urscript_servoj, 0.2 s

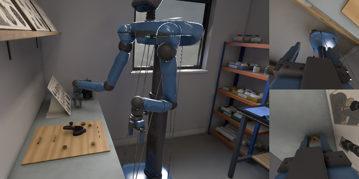R joints 53 17 76 0 -93 -114, 357 -583 873, 0 0 -100, 87 -49 0, 39. L joints 5 -20 131 0 -111 -5, 300 234 954, 0 0 -100, 0 -100 0, 94. Torso joints 789. Base. Camera 880 945 1541, -59 -75 -30, -80 60 4
servoj([0.9247, 0.2963, 1.3278, -0.0007, -1.6280, -1.9870]) # right
rq_move(150) # right
servoj([0.0816, -0.3527, 2.2852, -0.0014, -1.9301, -0.0790]) # left
rq_move(0) # left
set_torso([0.789])
set_base([0.000, 0.000, 0.0000])

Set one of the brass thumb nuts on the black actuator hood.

servoj([0.9244, 0.2975, 1.3266, -0.0009, -1.6283, -1.9867]) # right
rq_move(255) # right
